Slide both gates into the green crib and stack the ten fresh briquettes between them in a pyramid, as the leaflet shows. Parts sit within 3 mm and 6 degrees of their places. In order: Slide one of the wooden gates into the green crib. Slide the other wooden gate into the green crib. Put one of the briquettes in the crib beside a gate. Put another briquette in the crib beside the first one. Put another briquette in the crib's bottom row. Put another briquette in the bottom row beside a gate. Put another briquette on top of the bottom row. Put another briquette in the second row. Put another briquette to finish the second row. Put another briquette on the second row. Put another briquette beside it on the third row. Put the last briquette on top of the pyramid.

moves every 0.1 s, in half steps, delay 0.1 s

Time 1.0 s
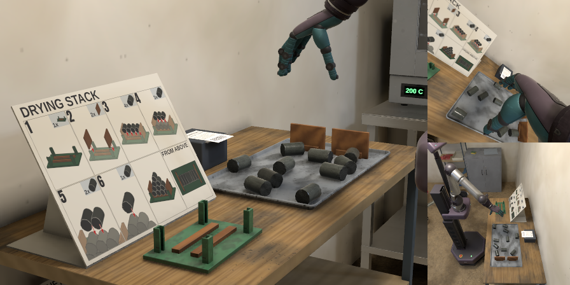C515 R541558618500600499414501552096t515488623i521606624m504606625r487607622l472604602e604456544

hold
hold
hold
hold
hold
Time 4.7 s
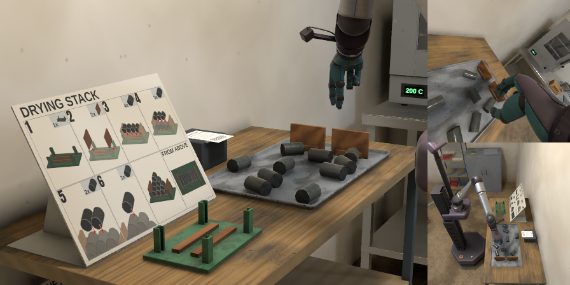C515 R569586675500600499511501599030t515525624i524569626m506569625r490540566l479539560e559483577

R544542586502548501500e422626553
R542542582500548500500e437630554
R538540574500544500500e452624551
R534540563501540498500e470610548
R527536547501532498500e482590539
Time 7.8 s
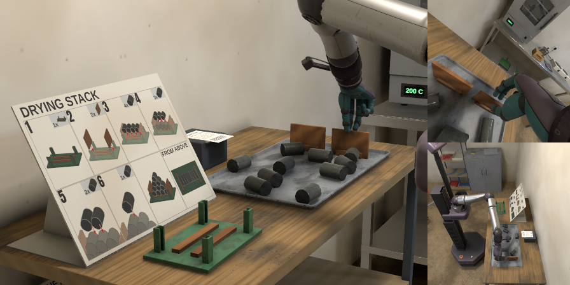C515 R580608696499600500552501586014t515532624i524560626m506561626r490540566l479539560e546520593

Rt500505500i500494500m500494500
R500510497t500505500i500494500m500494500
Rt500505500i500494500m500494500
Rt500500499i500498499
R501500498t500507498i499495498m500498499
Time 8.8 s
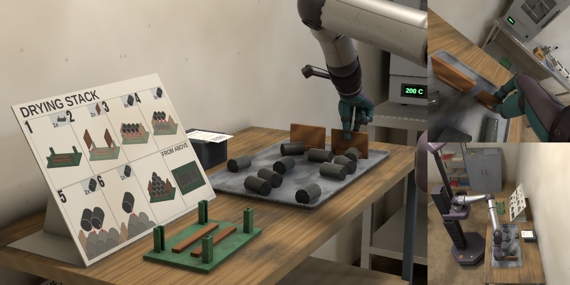C515 R580611696499600500552501586003t515535625i523552626m506553625r490540562l479539556e546522594

R501484498i499494497r500500497l500500498
R501464496i499494497r500500497l500500498
R496432489
R489408476t502517494i498494497r500501497l500501498e485454460
R470410448500500497500e470450435
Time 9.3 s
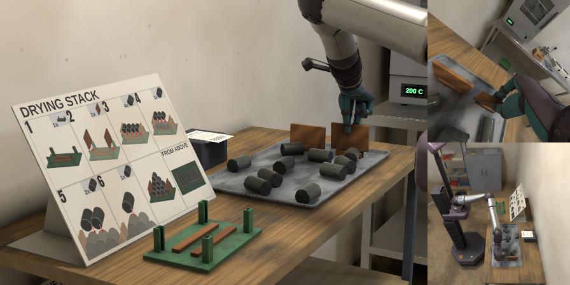C515 R579603695499600500552500586003t514535625i524551626m507554625r490540558l479540553e546517591

R452426419i499496497l500501498e458452411
R436454394498498496500e449462393
R429476380t504516495i499494497m499494497r499501499l500501499e448474382
R426490375e450484376
R426494375e455492373
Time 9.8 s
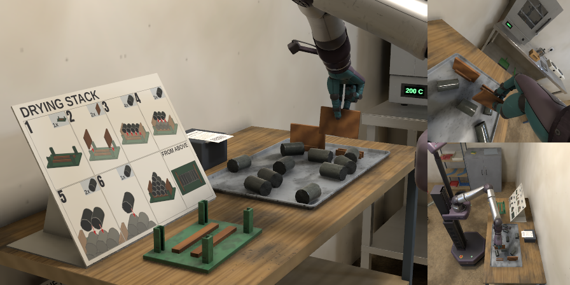C515 R567593675501600500551500586003t515537624i525555626m506555626r490541556l478541551e536509570

R427496373497498498500t503514495i497491496m500493496r500502499e461496372
R427496373e468502370
R426498375
R426498375
R426498375498500499500
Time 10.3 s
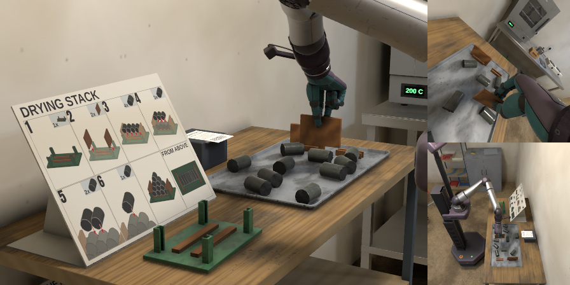C515 R551593650502600499550500586003t515537624i524554626m507555625r490543556l478542551e530509543

R426498375497498498500
R426498375e505524368
R426498375
R426498375497500498500
R426498375
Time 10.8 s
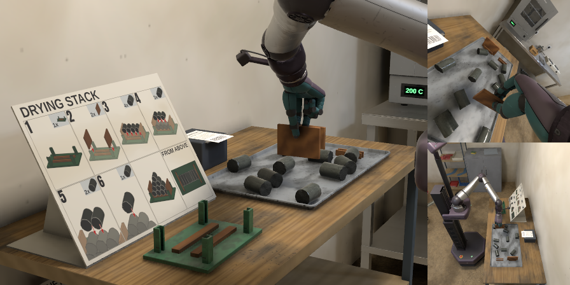C515 R536592624503600498550500587003t515537624i524554626m507555625r490543555l478542551e531513516

R427498376497498498500
R427496376
R427496376498498499500e540524404
R426496375e540530411
R426498375497500498500
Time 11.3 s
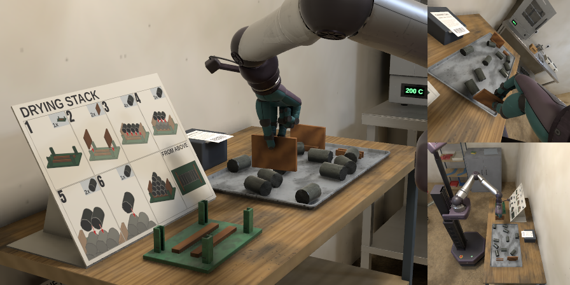C515 R521592599505600497549500587003t515537624i524554626m507555625r490543555l478542551e539517495

R426498375
R427498376497498498500
R427498376
R426496375e530520455
R426496375498498499500
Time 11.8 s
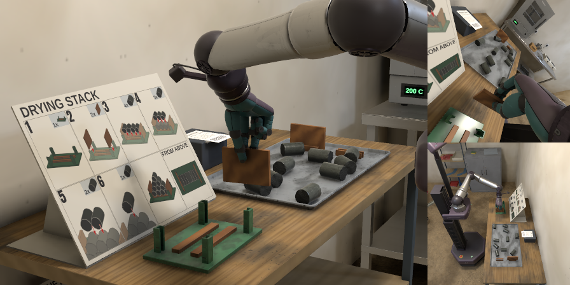C515 R505592573506600497548500588003t515537624i524554626m507555625r490543555l478542551e546521483

R426496375497498498500
R427496376
R427498376e508516486
R428498379498500499500e502522491
R434500387e497520498
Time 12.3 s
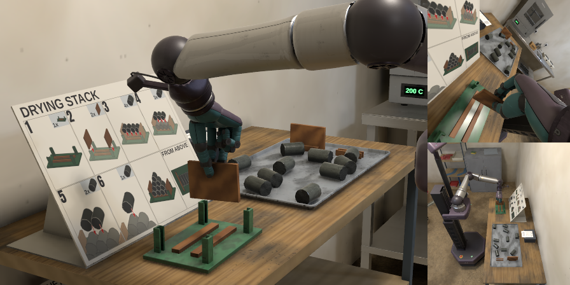C515 R490591548508600496548500588003t515537624i524554626m507555625r490543555l478542551e549524478

R441502400498498499500e489520504
R455508421
R466514443
R482514465
R491512483
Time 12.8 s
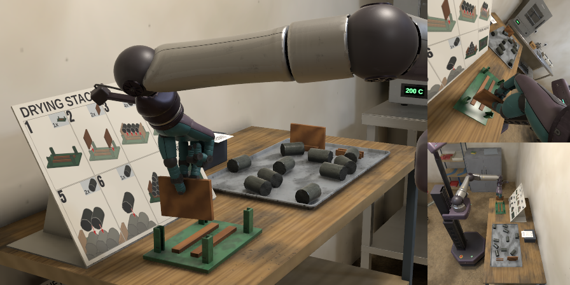C515 R480593532509600496547500588003t515537624i524554626m507555625r490543555l478542551e548528479

R498508493
hold
R503500500498500499500
hold
hold
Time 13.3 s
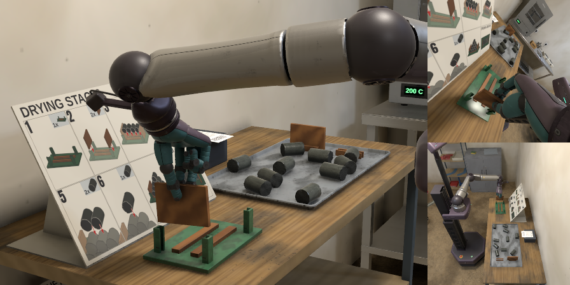C515 R480595531509599495547500588003t515537624i524554626m507555625r490543555l478542551e547528479

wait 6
R505498504
hold
hold
hold
hold
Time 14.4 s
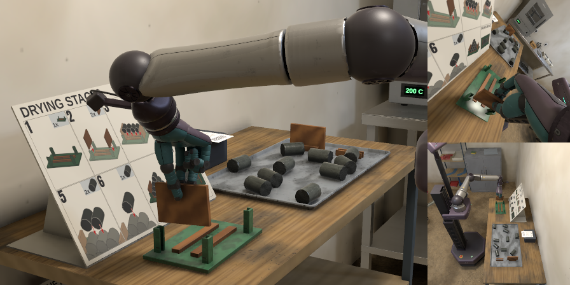C515 R480595531509599495547500588003t515537624i524554626m507555625r490543555l478542551e547528479

hold
Rt502514495i499492497
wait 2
R500502503500502500500
R498506506
R497510508500504497500
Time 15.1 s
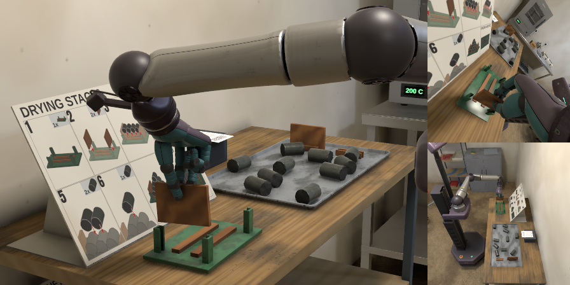C515 R480595532509599495548500588003t515537624i525554626m507555625r490543555l478542551e547529480

R498510506
R499512504
R502514504
R499512504
R496510505
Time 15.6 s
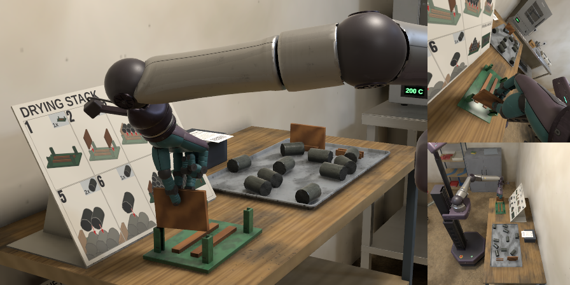C515 R479598532511599495549499587003t515537624i525554626m507555625r490543555l478542551e545530481

R499510502502500504500
R504512498505500509500
R511518496507500513500
R512524494507500513500
R511532496506500512500
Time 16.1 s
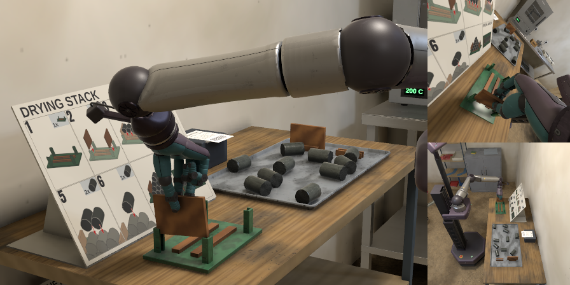C515 R479601532505600498549499587003t515536624i525554626m507555625r490543555l478542551e547532479

R508536499e514528483
R506536499e505530491
R504532501e500524497
R503524500
R503518500
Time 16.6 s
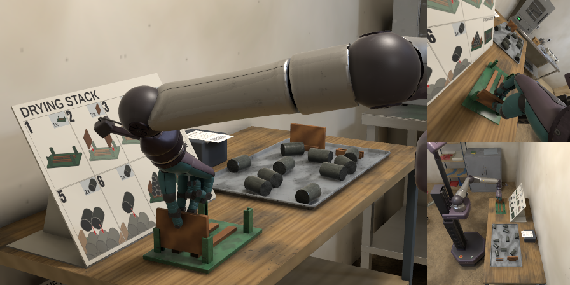C515 R480608532502600499549500587003t515536624i525554626m507555625r490543555l478542551e549536476

hold
hold
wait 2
Rt501507498i499496499m499497499
R502498501t499500500i500499500m500499500
Rt500498500i500502500m500502500
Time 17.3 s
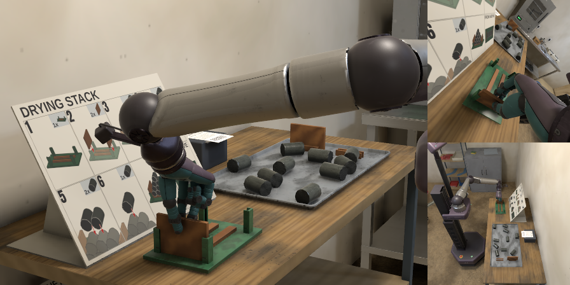C515 R480610532502600499549500587004t515536624i525555626m507555625r490543555l478542551e549537477

Rt500496500i500504500m501504500
Rt500490499i500513499m500511499r500499502l500499501
Rt500488500i499514499m500513500r500496503l501497503
Rt500493500i499510499m499509500r500499505l501498505
Ri499504500r500499504
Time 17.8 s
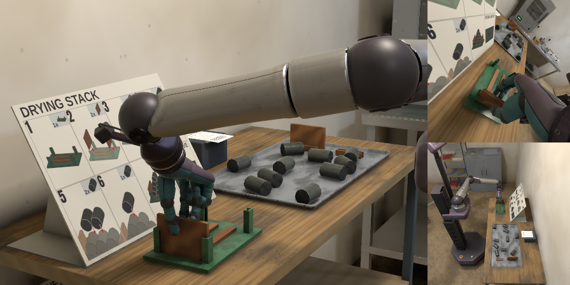C515 R480610532502600499549500587030t515524624i524569625m507568625r490540559l479539554e549537477

Rr500500507
Rr500499505l500500502
R504488501r500500504
R504474501l500500502
R507448508
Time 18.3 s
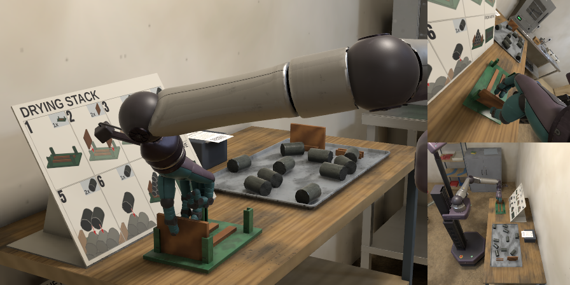C515 R480608532502600499549500587030t515524624i524569625m506569625r490540566l478539558e549536476

R511422519l500500502
R521418547
R537440583e501466506
R550468611e495480509
R556486626502502501500l501500500
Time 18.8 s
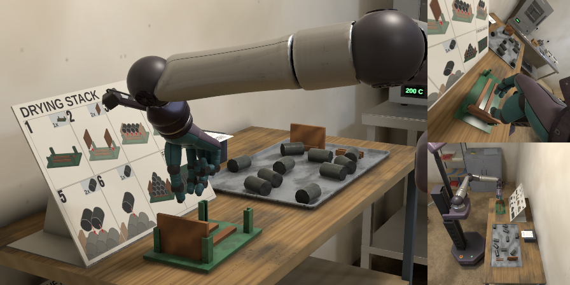C515 R484596543502600499549500587030t515524624i524569625m506569625r490541566l478539559e550528477

R558496633
R560498634
R561500635e469492536
R561500635e468492541
R561500635e464496545
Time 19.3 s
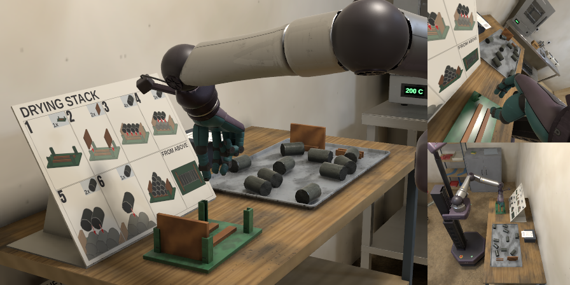C515 R495596570501600499549500587030t515524624i524569625m506569625r490541566l479539559e545526483

R561500635
R561498635
R560500637502502501500
R560500637e457490580
R561500635e457494586
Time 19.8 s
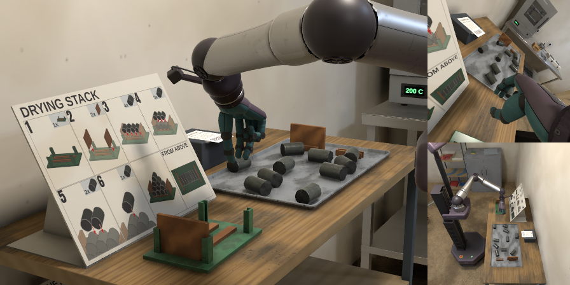C515 R507596597501600499550500587030t515524624i524569625m506569625r490541566l479539559e536523497

R561500635e460494593
R561498635e463492598
R561500635e467490606
R560500637e470494612
R560500637e477494617
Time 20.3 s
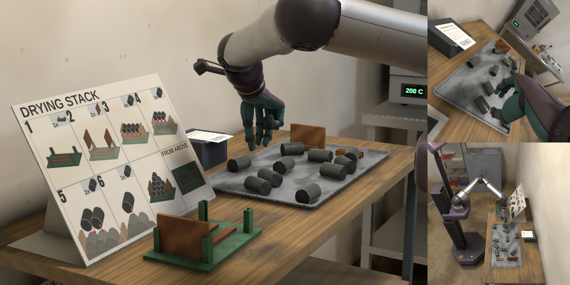C515 R518596625501600499550500587030t515524624i524569625m506569625r490541566l479539559e528521517

R561500635502502501500e482496619
R560498634e489498624
R561498635e495502626
R561500635e502504629
R561500635e509508630
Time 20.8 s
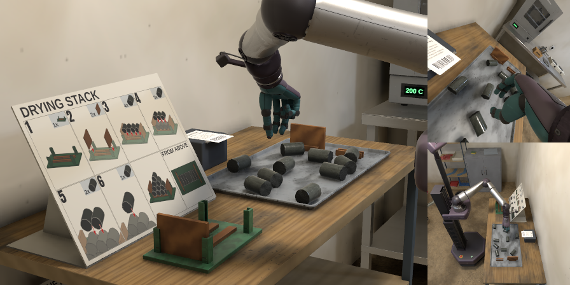C515 R529597652501600499551500586030t515524624i524569625m506569625r490541566l479539559e526520543

R561500635e518508632
R561500635e525514629
R560500637e533516629
R560500637500502503500e541526629
R560500634
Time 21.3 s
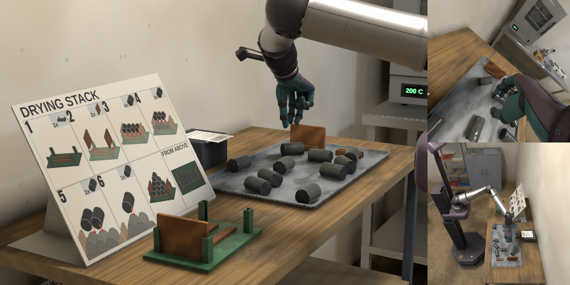C515 R541597680501600499551500586030t515524624i524569625m506569625r490541566l479539559e531523569

R560500634
R556500626502500501500
R552504615
R544508593
R534516573
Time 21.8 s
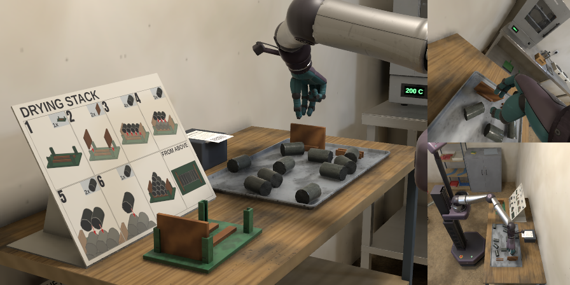C515 R551598705500600499551501586030t515524624i524569625m506569625r490541566l479539559e543529593

R524518547
R513516526
R507510511
R502504504502500501500
hold
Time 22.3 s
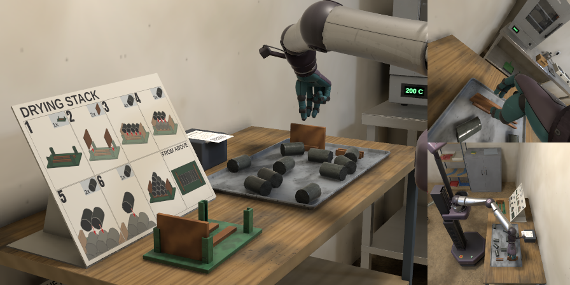C515 R554601712500600499551501586030t515524624i524569625m506569625r490541566l479539559e548533599

R501500498
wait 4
R501498496
hold
hold
R501498496
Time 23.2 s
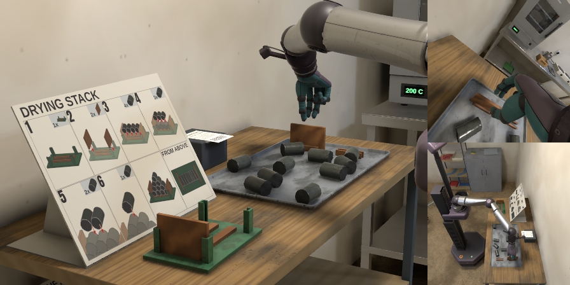C515 R554601711500600500552501586030t515524624i524569625m506569625r490541566l479539559e548533599

hold
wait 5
R501508498t500505500i500495500m500495500
R498522499
R498540499i500495500
R500552500t500504500i500495500m500495500
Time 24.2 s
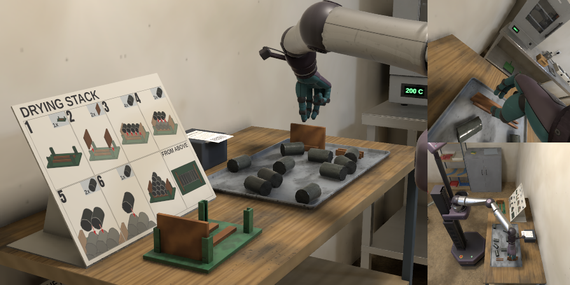C515 R554603711500600500551501586022t515528624i524565625m506565625r490541566l479539559e548535599

R501548498t500504500i500495500m500495500
R501536498i500495500m500495500
R501520498t500504500i500495500m500495500
Rt500504500i500495500m500495500
Rt500504500i500495500m500495500
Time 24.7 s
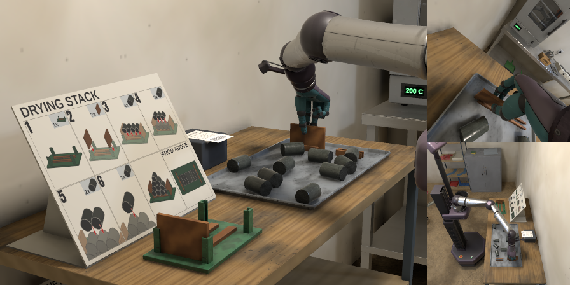C515 R554611711500600500552501586009t515534624i524558625m506558625r490541566l479539559e549539600

Rt500504500i500495500m500495500
Rt500501500i500498500m500499500
Rt500507498i499498499m500498499r500500499
Rt501513496i498496498m499496497r500500497l500500498
Rt501516494i498494497m499494496
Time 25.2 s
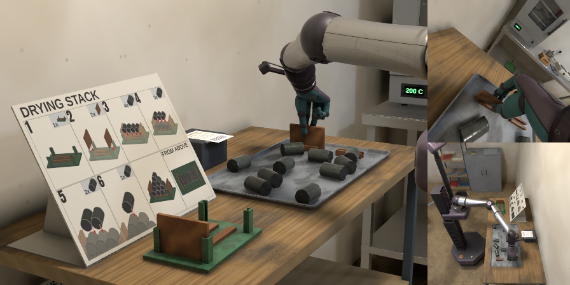C515 R554611711500600500552501586005t515535625i524555626m507555626r490541566l479539559e549539600

Rt501514495i499493497m499493496r500500497l501500497
R502496497t502514495i499492497m500492496r500500497
R502482497l501501498e497500498
R501464496m500492497r500500497l500500498
R496432489501500498500
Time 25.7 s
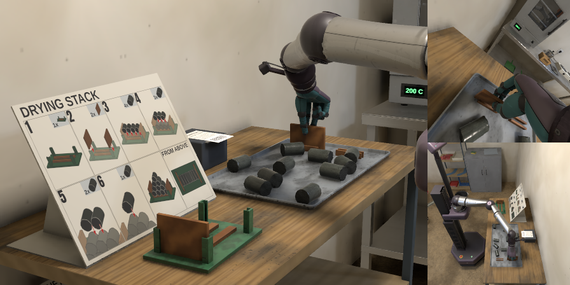C515 R554610711500600500552501586003t515537624i524555625m507555625r490540561l479540555e548538600

R491408475r500500497l500500498
R479408445500498497500
R467426413
R455454386497498498500r499501498l500501498e434448394
R449476371e432460380
